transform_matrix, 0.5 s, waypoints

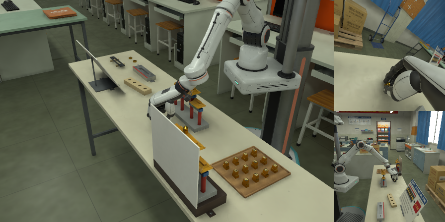R 632 358 22, 5 -2 -100, 93 -36 6, 4, tips 22 53 176, 34 78 178, 8 79 178, -14 57 91, -30 56 81. Base. Camera 788 1483 781, -14 -84 -52, -98 18 -2
matrix: 0.362 0.931 0.053 0.632 0.932 -0.361 -0.023 0.358 -0.002 0.058 -0.998 0.022; gripper: 0.004; thumb: 0.022 0.053 0.176; index: 0.034 0.078 0.178; middle: 0.008 0.079 0.178; ring: -0.014 0.057 0.091; little: -0.030 0.056 0.081
base: 0.000 0.000 0.000

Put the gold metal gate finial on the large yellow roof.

matrix: 0.362 0.931 0.054 0.632 0.932 -0.362 -0.023 0.358 -0.001 0.059 -0.998 0.049; gripper: 0.000; thumb: 0.023 0.064 0.172; index: 0.032 0.072 0.176; middle: 0.008 0.073 0.176; ring: -0.014 0.058 0.084; little: -0.029 0.058 0.076
